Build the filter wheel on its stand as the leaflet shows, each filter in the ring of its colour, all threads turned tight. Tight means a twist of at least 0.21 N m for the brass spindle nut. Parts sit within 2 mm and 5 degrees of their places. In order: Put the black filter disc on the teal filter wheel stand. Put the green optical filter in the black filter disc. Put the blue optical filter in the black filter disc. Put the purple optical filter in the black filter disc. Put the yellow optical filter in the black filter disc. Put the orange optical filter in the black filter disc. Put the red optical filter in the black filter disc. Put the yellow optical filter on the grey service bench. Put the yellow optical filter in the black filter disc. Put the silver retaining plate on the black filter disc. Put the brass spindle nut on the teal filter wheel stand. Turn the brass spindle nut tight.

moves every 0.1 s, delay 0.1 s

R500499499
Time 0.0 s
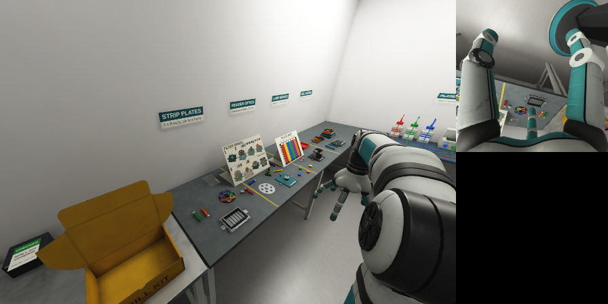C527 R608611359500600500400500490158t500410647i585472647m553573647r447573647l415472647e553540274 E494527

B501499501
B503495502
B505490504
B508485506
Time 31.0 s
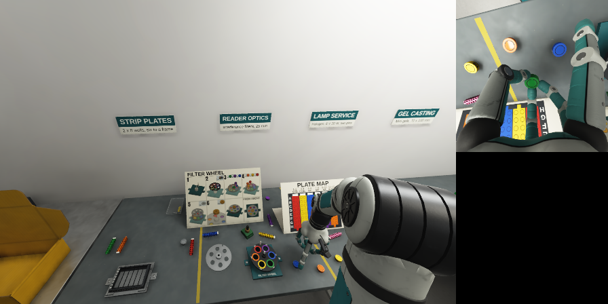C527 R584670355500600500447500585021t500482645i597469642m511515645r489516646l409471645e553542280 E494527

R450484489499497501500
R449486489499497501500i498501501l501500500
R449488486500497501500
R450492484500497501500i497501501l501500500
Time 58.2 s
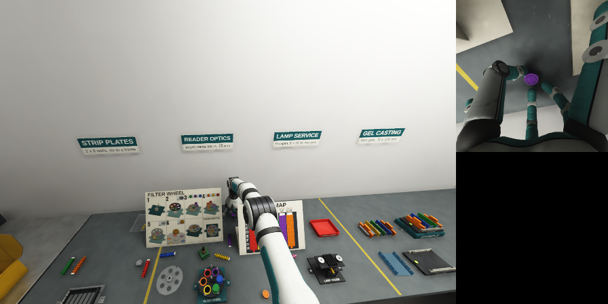C527 R510710436500600500460500591037t500473647i612463629m516522647r484521647l387463629e529606344 E494527

hold
R501499499
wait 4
R501498499
hold
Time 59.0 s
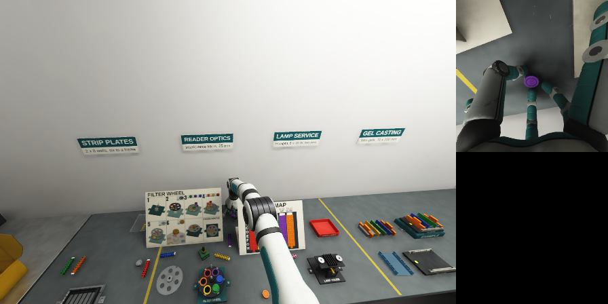C527 R510711436500600500460500591037t500473647i612463629m516522647r484521647l387463629e529606344 E494527

hold
hold
Rt500504500m498497500r502497500
Rt500505500m497496500r503496500
Rt500505500m497496500r503496500
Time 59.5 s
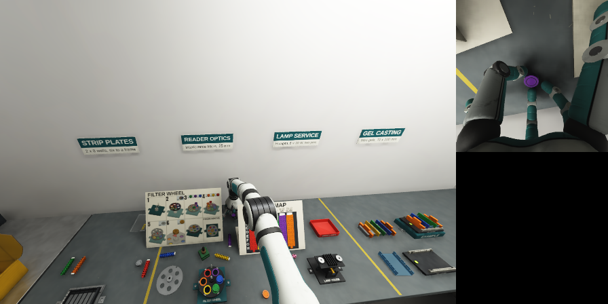C527 R510711436500600500460500591034t500475647i612463629m515521647r485520647l387463629e529606344 E494527

Rt500505500m497495500r503496500
Rt500505498i499500501m497496498r503496498l501500501
Rt500501500i501500500m499499500r501499500l500500499
Rt500504498m498497498r502497498l501500500
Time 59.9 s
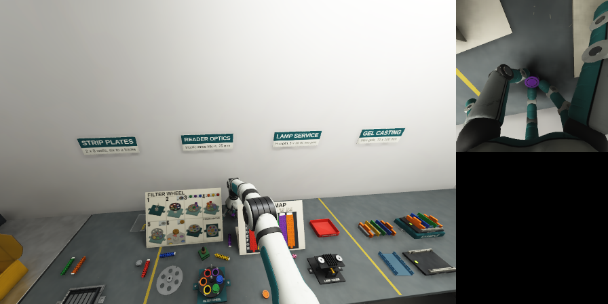C527 R510711436500600500460500591024t500480646i612463630m512516646r488516646l387463629e529606344 E494527

Rt500511495i496501503m494492496r506492496l504501503
Rt500517491i494502505m490487492r510487492
Rt500518489i493502506m490486491r510486491l505502504
R501497498t500517490i495502504l506502505
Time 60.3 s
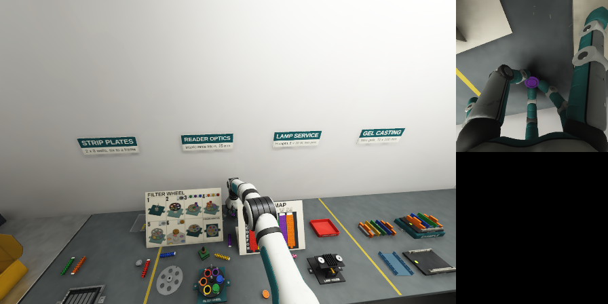C527 R510711436500600500460500591021t500482646i606466636m511515646r489515646l391464632e529606344 E494527

R501495498t500516491i497501502m492488492r509488492l506502505
R501491499t500515491i498501502l506502504
R501488499t500515492m492489493l506502504
R501486499i501500499r508488493l506502504
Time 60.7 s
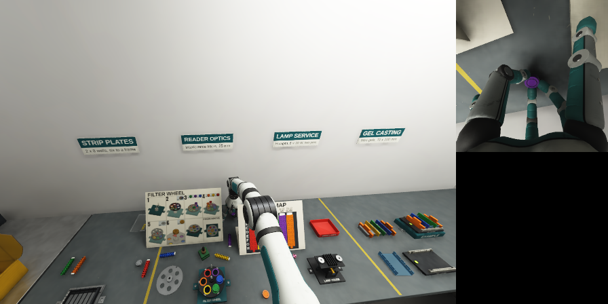C527 R510709435500600500460500591021t500482646i599468640m511515646r489516646l398467637e529605343 E494527

R501486499l505502503
R501489499t500515492i498500501l505502503
Rt500514492i496501502r508489493l505502503
R501498499m493490494
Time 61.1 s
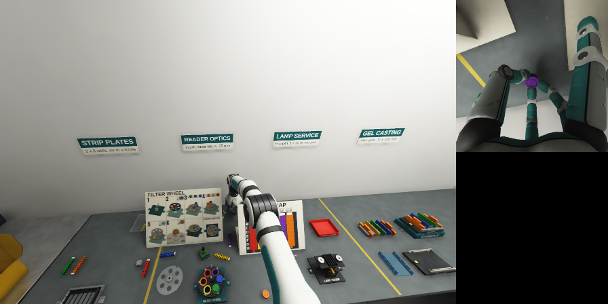C527 R510704436500600500460500591021t500482646i599468640m511515646r489515646l404469641e529602343 E494527

Rt500513492i496501502l504501502
Ri496501502l504501502
R504493500500501500500t500513493i496501502l504501502
R509484503500503500500t500515492i496501502m493489493
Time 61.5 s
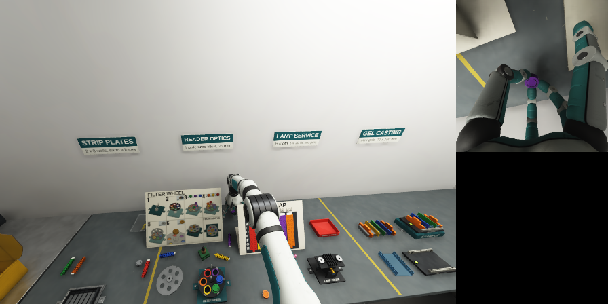C527 R510704436500600500460500591022t500482646i594469643m511515646r489515646l409470644e529602343 E494527

R516473506500505500500t500516491i497501502m492488492r509487492
R523464507499507500500i497501501
R526459507500509500500
R526457505500508500500
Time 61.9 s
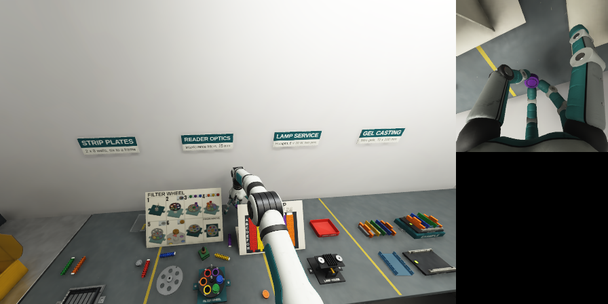C527 R518692439500600499468501595021t500482646i590471645m511515646r489515646l411471645e532599342 E494527

R521460502500506500500
R515469499500504500500
R509481498
R505491498500501500500
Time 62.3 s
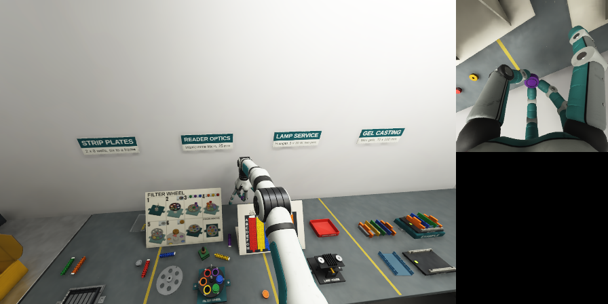C527 R526676440500600500476500597021t500482646i589471645m511515646r489515646l411471645e537592340 E494527

hold
hold
hold
hold
R499488494
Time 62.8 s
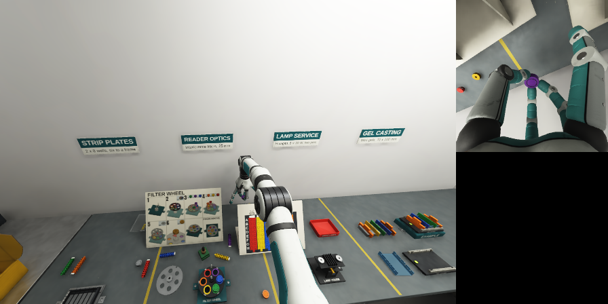C527 R526676440500600500476500597021t500482646i589471645m511515646r489515646l411471645e537592340 E494527

R498475487
R497463480500503500500
R496459474500508500500t500515491m492489493
R492458469500512500500
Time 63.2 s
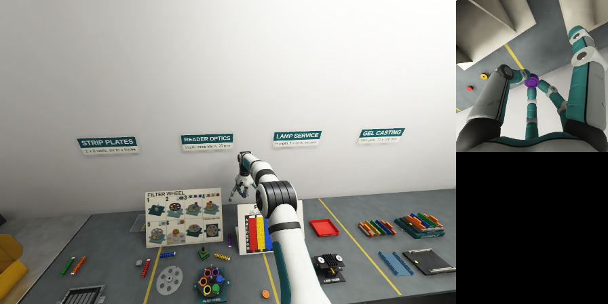C527 R524662432500600500482500598021t500482646i589471645m511515646r489515646l411471645e536578332 E494527

R487461465499515500500
R479470461499517500500
R473480459500517500500
R468491458500517500500t500516491r509487491
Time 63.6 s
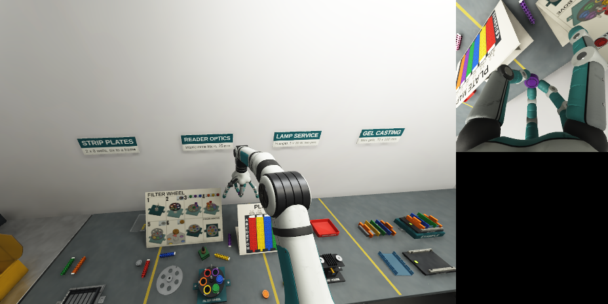C527 R517650418500600500503500600021t500482646i589471645m511515646r489515646l411471645e535565322 E494527

R467501458499517501500
R468510458499517501500
R472515457499517500500
R476520457500517500500
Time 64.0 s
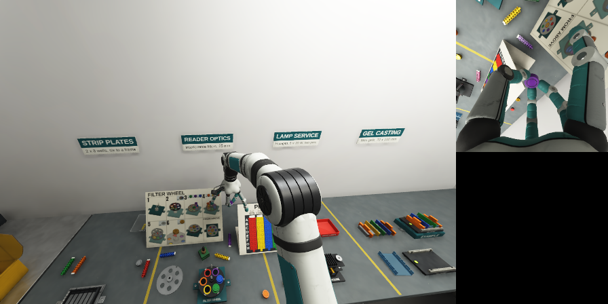C527 R503652400500600500528500596021t500482646i589471645m511515646r489515646l411471645e531555310 E494527

R480525457500517500500
R483529457500517501500
R486530457500517501500
R488531457499517500500
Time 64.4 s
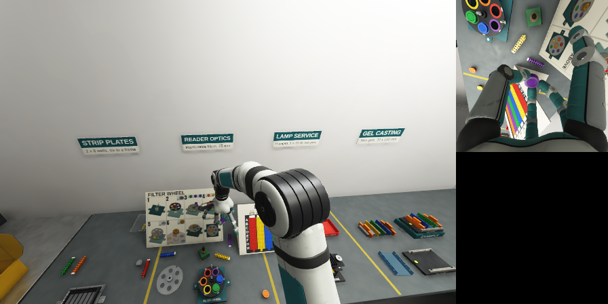C527 R494664382500600500552500585021t500482646i589471645m511515646r489515646l411471645e529551301 E494527

R489531457499517500500
R490531457500517501500
R492531457500517501500
R494530459500517500500
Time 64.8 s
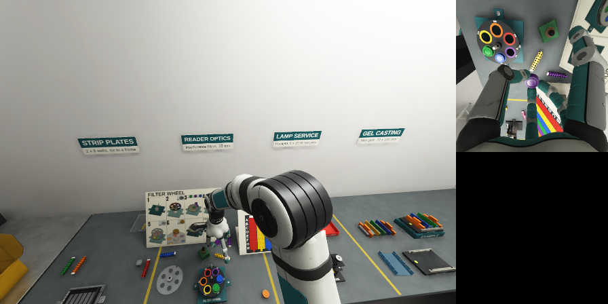C527 R489678363500600500572500569021t500482646i589471645m511515646r489515646l411471645e526549296 E494527

R496528463500516500500
R498525474500513501500
R499521484500510501500
R500512492
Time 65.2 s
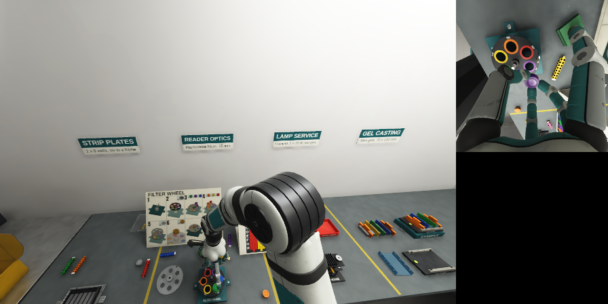C527 R487690350500600500586500552021t500482646i589471645m511515646r489515646l411471645e523549295 E494527

hold
R502499499499500500500
hold
R501499500500500500500
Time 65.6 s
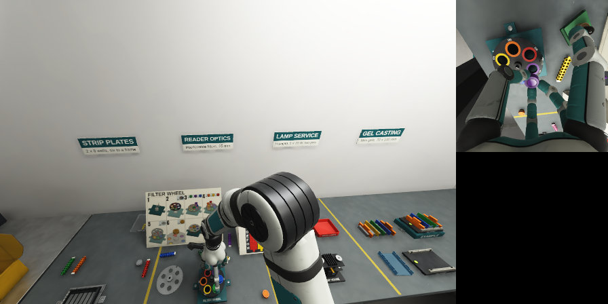C527 R487692349500600499587500549021t500482646i589471645m511515646r489515646l411471645e522550296 E494527

hold
R501500499
R501505499
R502510500
R502513501
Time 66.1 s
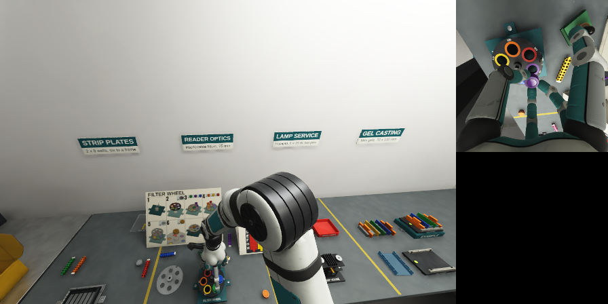C527 R487693349500600499587500549021t500482646i589471645m511515646r489515646l411471645e521550297 E494527

R502514500
R501513500
R501511499
R501508499
